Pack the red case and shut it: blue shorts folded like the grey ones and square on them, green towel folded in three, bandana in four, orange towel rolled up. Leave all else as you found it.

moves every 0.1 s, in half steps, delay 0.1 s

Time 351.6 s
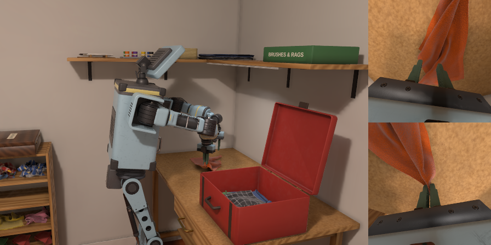C512 R535675737500600500587500452005e530597664 L555663783500600500403500524036e485589807

R497500504
hold
hold
hold
hold
R500500500505500497507 L516524489506514503497
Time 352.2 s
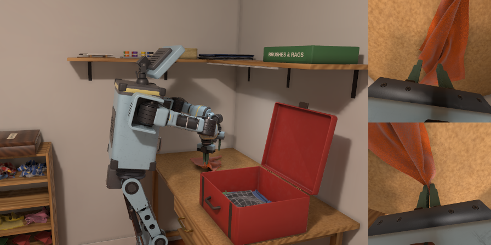C512 R535675737500600500587500451005e530597664 L555663783500600500403500524036e485589807

R500500500511500494500 L530546479509528508500
R502502498514498492507 L535556472511534508500
R502500498514498492500 L537552474511532506500
R500498500509500493500 L530542481509526506500
R500498500507500495500 L520530487508520503497
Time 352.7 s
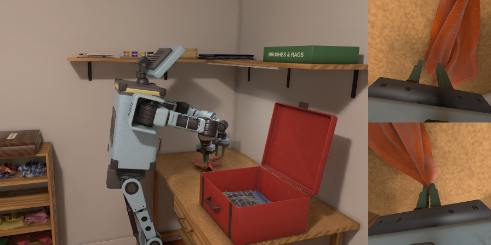C512 R535675737506599510588500452006e532597658 L563675777494599508412490547033e496597784

R500500500507500497500 L518526489506518501500
R498500500507500497500 L518528487506516503500
L510530490504510501500
L501522494
L499510504
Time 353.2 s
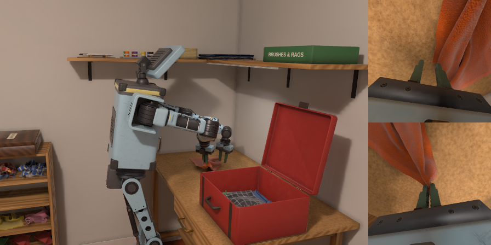C512 R535675737508598515588500452006e533597656 L567683774493599513420486558030e498602766

hold
hold
hold
hold
hold
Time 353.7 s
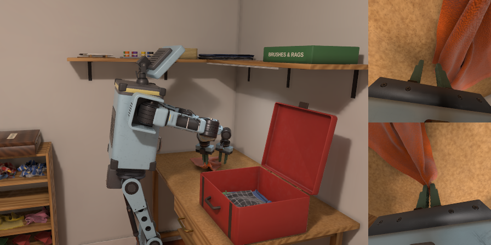C512 R535675737508599515588500452006e533597656 L567684774493599514420487558030e498603766

L502498500e501498504
R502498500 Le503496529
L500498500e503496551
Re515506496 Le506498558
Re517508497 L502496500e507498554
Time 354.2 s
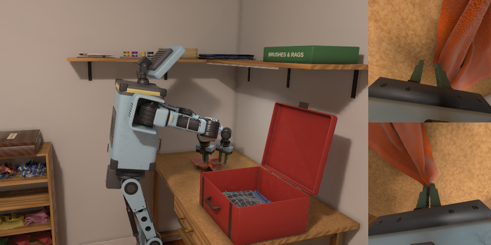C512 R535675737508599515588500452006e535598656 L567683774493599514420486558030e499602774

Re519512497 Le509500552
Re521514497 Le510502548
Re519516497 Le509506542
Re519516497 Le508506538
Re516514499 Le509506532
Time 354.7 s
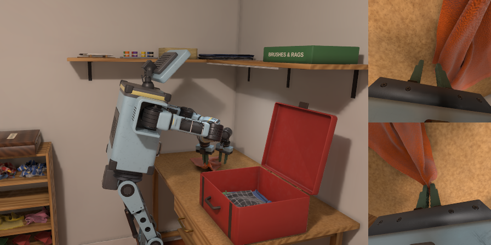C512 R535675738508599515588500452006e540602655 L567683774493599514420487558030e501603787

Re516516499 L500500500e507510528
R500498500e514514498 L500500500e506508523
Re510512500 Le505508517
R498502500 L500500500
Re506508501 Le503506507
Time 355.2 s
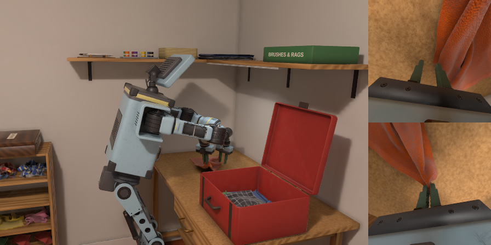C512 R535674737508599515588500452006e543605654 L567683774494599514420487558030e502605793

hold
L498506500500500502500
hold
hold
hold
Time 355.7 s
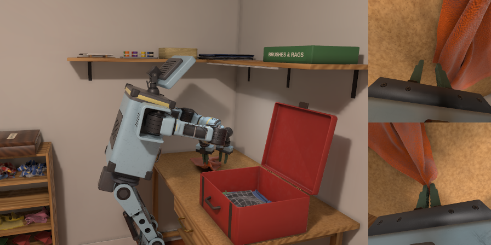C512 R535674737508599515588500452006e543606654 L567683774493599514420486558030e503606793

hold
L498516500498500502503
L498530500498498502500
L498534498497496504500
L500530498
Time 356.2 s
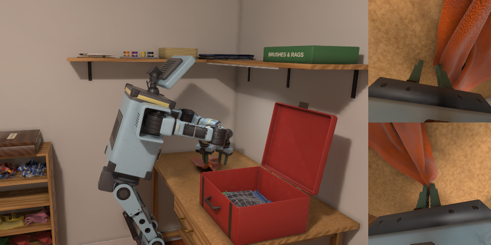C512 R535675737508599515588500452006e543606655 L567688774492599512419486557033e503609791

L494520501498498502500
L490506509
L488500510
L486502508
L488502508
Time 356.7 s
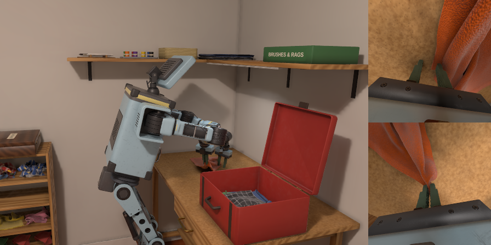C512 R534675738508599515588500452006e543606655 L565691775491599511418486556033e501610793

L488502508500500500503
L488502508
L488502508
L491500505
hold
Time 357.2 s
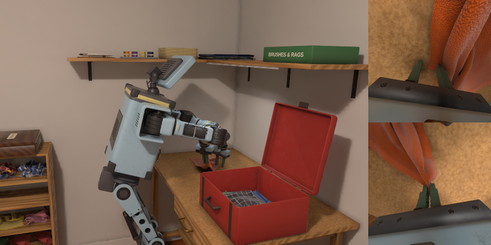C512 R535675737508599515588500452006e543606654 L562691778491599511418486556036e499610797

L500500500
hold
hold
hold
L498500502498500498506
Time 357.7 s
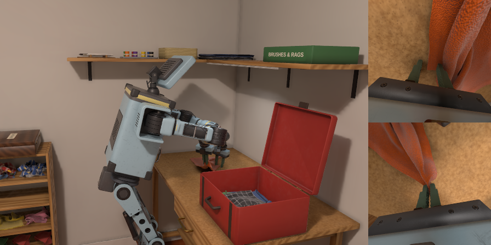C512 R535675737508599515588500452006e543606654 L562691778491599511418486556036e499610797

L493500505498500498512
L491500507498500498500
L491500507498500498506
L493500507498500498500
L493500505496500497500
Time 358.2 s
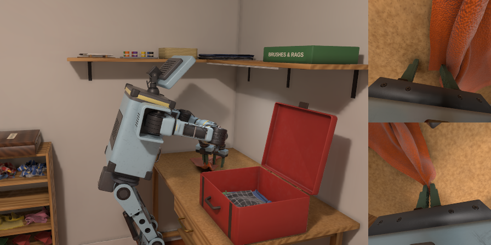C512 R534675737508599515588500452006e543606654 L560691779493599509418489556054e497610802

L495502503498500498500
hold
hold
L500500500
L500500500500500500497
L498502502498498500500
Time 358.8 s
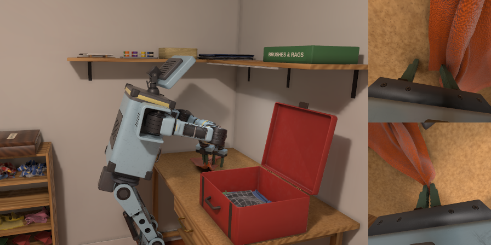C512 R535675737508599515588500452006e543606654 L559691780494599509418490556054e496610803

L495504503496496499497
L495506505496494499500
L495508505496494499497
L495508505496494499500
L495508505496494499497
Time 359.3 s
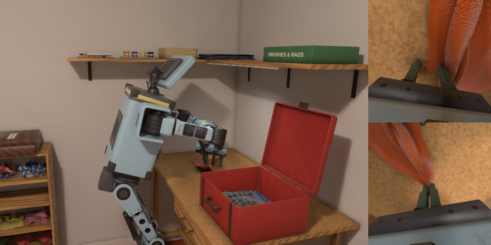C512 R535675737508599515588500452006e543606654 L558692780495600505416493553045e494611805

L493508505
L495508505500498502497
L493508505
L495506503502500502497
L493508505
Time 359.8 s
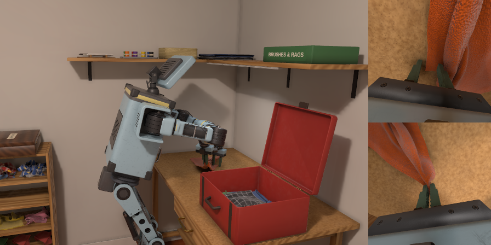C512 R534675737508599515588500452006e543606655 L557692781494600504414493551036e494611806

L495508503502500502497
L493508505501500504500
L495508503501500504497
L493508505503500505500
L493508505503500505497
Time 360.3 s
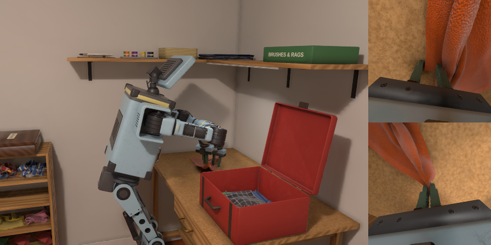C512 R534675737508599515588500452006e543606655 L557692781492600505415491551031e494611805

hold
L495508503501500504497
hold
L495508503502500502497
hold
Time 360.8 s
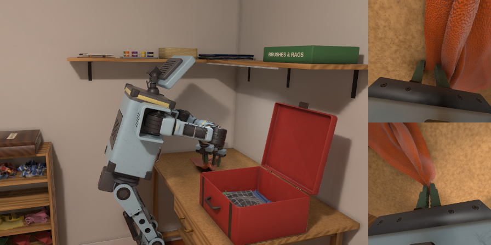C512 R534675737508599515588500452006e543606655 L556692782490599506415489551024e495611805

L495508503502500502497
hold
L498508502500500502497
hold
L498506502500500500500
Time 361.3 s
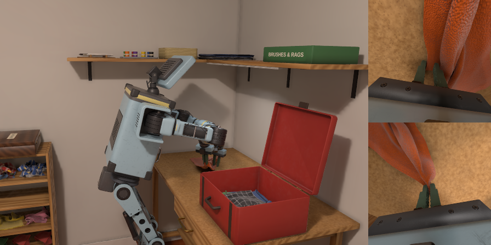C512 R534675737508599515588500452006e543606655 L556692782490599506415489551020e495611804

L500506500500500498495
hold
L496506501502500502500
hold
L496506501
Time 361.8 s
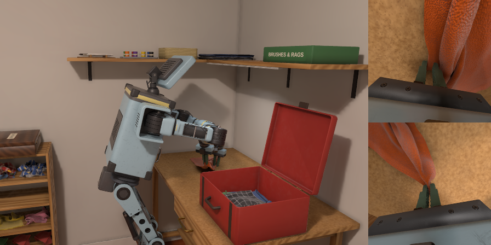C512 R534675737508599515588500452006e543606654 L557692782491599506415489551015e495611804

hold
L496506501500500502500
Le504496501
hold
hold
hold
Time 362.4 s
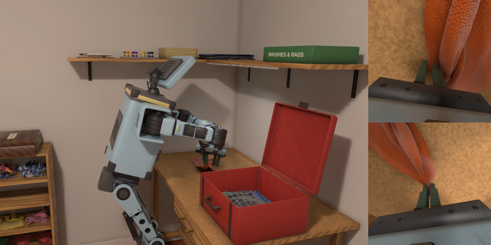C512 R534675737508599515588500452006e544607654 L557692782490599506415489551015e495610805

hold
hold
L496500501500498500500
L498496502500496500500
L500492500500496500500
L500488498498496500500
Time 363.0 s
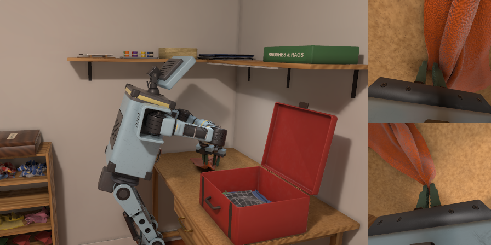C512 R534675737508599515588500452006e544607655 L556691782490599506413489549015e495609805

L498492502500498500500
L493498507502500502500
L489500506501500504500
L489500506503500505500
L493502503503500505500
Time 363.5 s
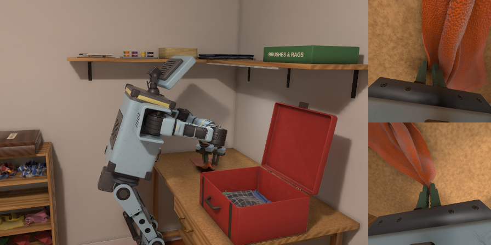C512 R535675737508599515588500452006e544606654 L554690783488599507413486548015e494609807

L498506500501500504500
L500508500501500504500
L500506500503500505507
L498504502502500500500
R500500500 L495502503498500498507
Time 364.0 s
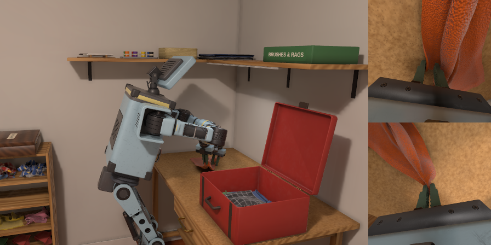C512 R535675737508599515588500452006e544607654 L554691783485599508414483548022e495610805

L493500505498500498500
L493500503498500498506
L493500503498500498500
L493500503498500498506
L493500503499500496500
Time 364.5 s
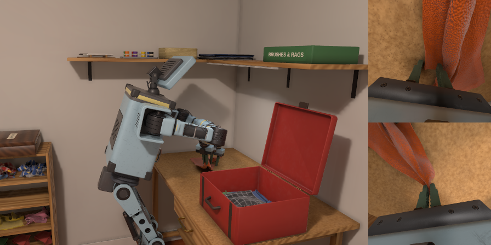C512 R535675737508599515588500452006e544606655 L552691784488599507413486548040e493609808

L495500503
L497500504498500498500
hold
hold
hold
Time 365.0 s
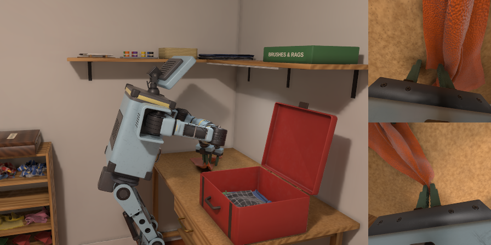C512 R535675737508599515588500452006e544607655 L552691785490599506413488548040e492609810

L498502500498500498500
L498504498497500493500
L498506500495500493500
L498506500495500493497
L498504500495500491500
L496504499495500493496
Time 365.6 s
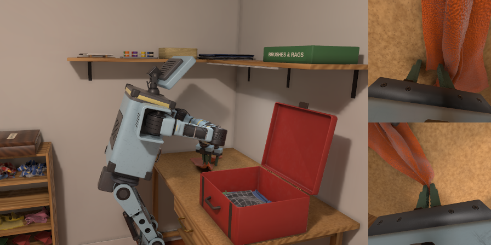C512 R535675738508599515588500452006e543606655 L551692784496600503412495548037e488609814

L496506499
L498506500498500498496
L496506499500500500500
L496506499500500500494
hold
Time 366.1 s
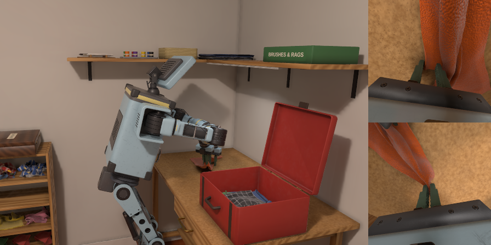C512 R534675737508599515588500452006e543607655 L550692785498600501412497548024e487610815

L498506500500500500496
hold
L498506500500500502495
hold
L498506500
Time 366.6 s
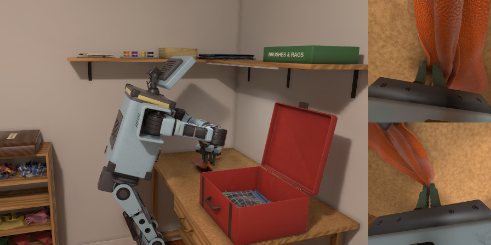C512 R534675737508599515588500452006e543607655 L550692785497600502412497548016e487610815

hold
hold
L498506500502500502496
L496506501502500502492
L496506501502500502494
hold
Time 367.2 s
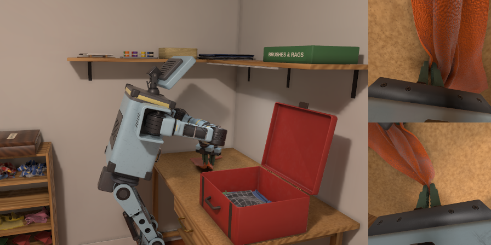C512 R535675737508599515588500452006e544607654 L550692785497600502412496548007e487609815

L495506503
hold
hold
L495508503
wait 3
R500494500493492503500 L495484503500492502500
R500488500489486506500 L497460504500486500500
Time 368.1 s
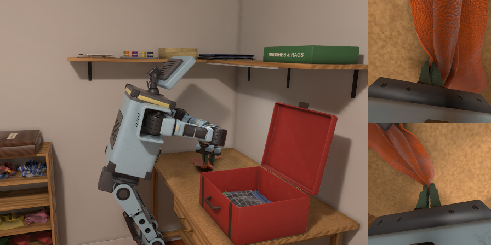C512 R535674737507599513589500454006e543606655 L549690785496600502411495546005e487609815

R498482502487484506500 L500448502499484496495e493468517
R498484500487484506500 L502446500497484495500
R498484500485482506500 L502444498497482495500
R500484500487482506500 L500446500499482496500
R508468501492484501500 L499440506499484494500
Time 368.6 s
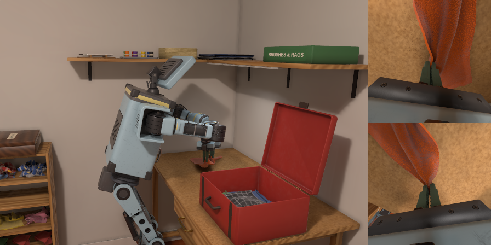C512 R534670738501600501595500469006e543602661 L549676785500600500405500531003e484601820

R514456500495486493500 L494434509497486491500
R516450503496486489500 L494430511498486489500
R515448505498486489500 L492432513498486489500
R516448503498486489500 L494432511497486491500e474466522
R516448503498486489500 L494432511497484491500e476464520
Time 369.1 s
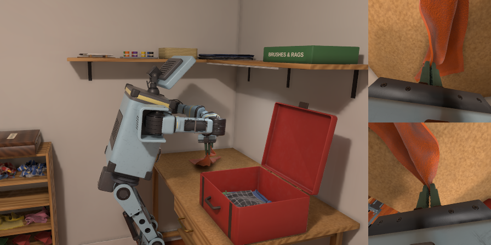C512 R539656738510600499598490482006e543593663 L548657788510600499402510518003e476593827

R518448503498484489500 L494430511498484489500
R516450503498484489500 L492432513498486489500
R516446503498486487500 L494428513498486489500
R518448503498486487500 L494432511498486489500
R528444501500488488500 L503434505500486488500
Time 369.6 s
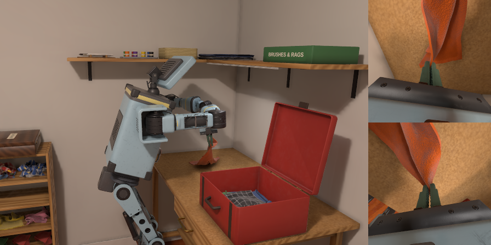C512 R544642739521598499598479496006e543583663 L546637791520598499402520504003e469586832

R537440496500488486500 L515434496503488484500
R542436493503488484500 L521434493503488484500e500470498
R541436495503490482500 L521434493501488484500
R541436495503490482500 L521432493501488482500
R539438497501488482500 L519434495503490482500
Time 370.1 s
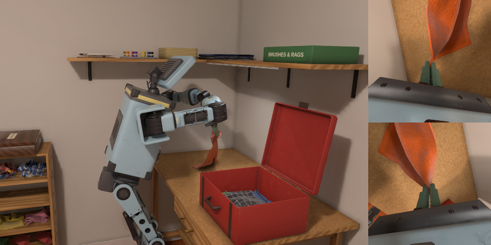C512 R554624738535594504593465506006e544573659 L551619790535594504407535493003e469579832

R541434495501488482500 L519434495503490482500
R541436495503490484500 L519434493501488482500
R541434495503488484500 L519432493501488482500
R539436495501488482500 L519434495503488484500e508468489
R539436497503488482500 L519434495503488484500
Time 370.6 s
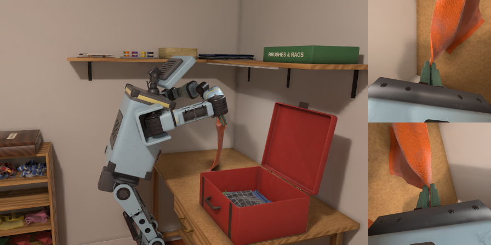C512 R566606737549587511585450516006e543563654 L556600789549587510415550485003e471572829

R539436497503488482500 L519432495503488482500
R539434495503490482500 L519432495503488482500
R537440496503490484500 L517438495501490484500
R523462498 L511462498500494490500
R506488499499498496500 L504488501501498496500
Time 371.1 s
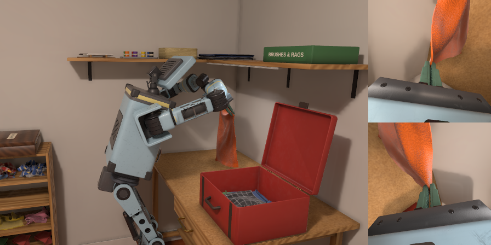C512 R575591736559579518576439522006e541558650 L560584787559579517424561478003e473566826

hold
R500500502500500500500
hold
hold
hold
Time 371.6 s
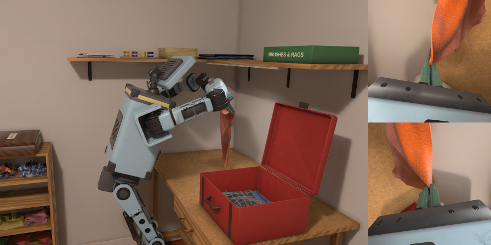C512 R575591736559579517576438522006e541557650 L560584788559579517424562478003e473566826

hold
hold
hold
hold
hold
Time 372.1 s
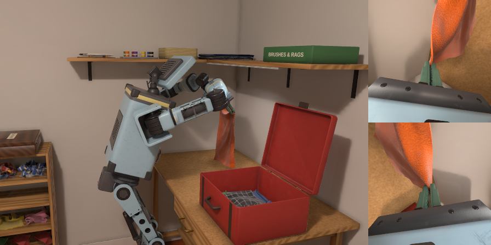C512 R575591736559579517576438522006e541557650 L560584788559579517424562478003e473566826

hold
hold
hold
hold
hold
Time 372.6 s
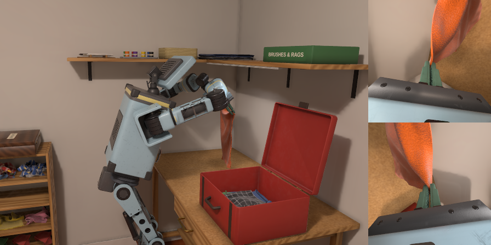C512 R575591736559579517576438522006e541557650 L560584788559579517424562478003e473566826

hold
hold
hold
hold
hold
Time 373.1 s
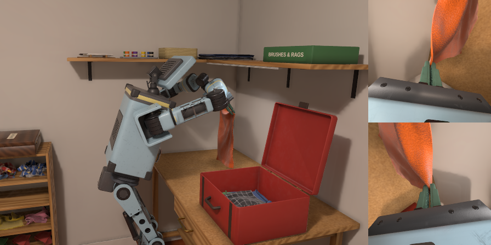C512 R575591736559579517576438522006e541557650 L560584788559579517424562478003e473566826

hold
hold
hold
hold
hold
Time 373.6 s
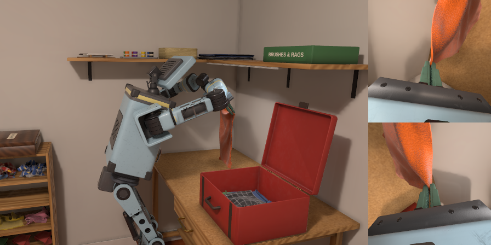C512 R575591736559579517576438522006e541557650 L560584788559579517424562478003e473566826

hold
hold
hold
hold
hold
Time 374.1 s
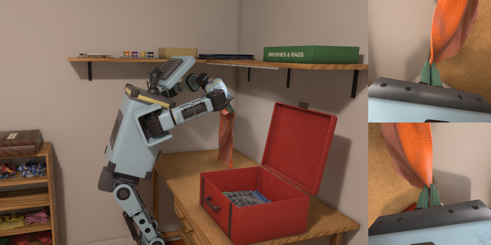C512 R575591736559579517576438522006e541557650 L560584788559579517424562478003e473566826

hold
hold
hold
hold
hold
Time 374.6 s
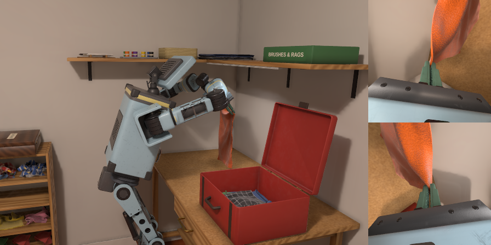C512 R575591736559579517576438522006e541557650 L560584788559579517424562478003e473566826

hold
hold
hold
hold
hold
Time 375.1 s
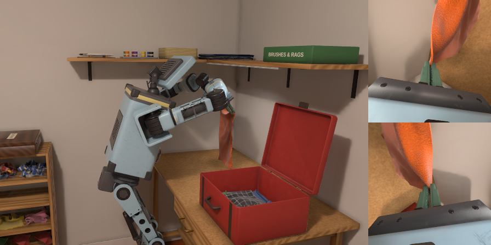C512 R575591736559579517576438522006e541557650 L560584788559579517424562478003e473566826

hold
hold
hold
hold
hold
